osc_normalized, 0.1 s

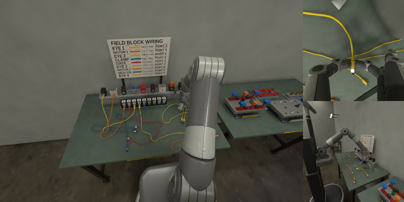R 630 -223 39, 4 -13 -99, 66 -74 12, 7, tips 0 -17 157, 30 102 174, 0 13 159, -30 98 175. Base. Head -8 47. Camera 19 146 815, 67 -9 -73, -14 -99 0

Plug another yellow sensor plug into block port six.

[-0.027, 0.022, 0.036, -0.015, -0.011, 0.042, 1.00, 0.000, 0.000, 0.000, 0.000, 0.000, 0.000, 0.000, 0.000, 0.000, 0.000, 0.000, 0.000, 0.000, 0.000, 0.000, 0.000, 0.000]
